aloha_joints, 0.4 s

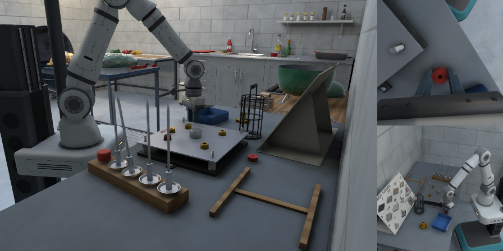R joints -17 19 121 0 41 -17, 474 124 3, 0 0 -100, -55 83 0, 30. Torso joints 377. Base. Camera 565 -950 356, -9 94 -31, 99 10 1
[-0.291, 0.325, 2.106, -0.001, 0.715, -0.296, 0.27, 0.377, 0.000, 0.000, 0.000]

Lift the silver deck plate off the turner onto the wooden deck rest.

[-0.291, 0.316, 2.102, -0.001, 0.728, -0.296, 0.37, 0.377, 0.000, 0.000, 0.000]
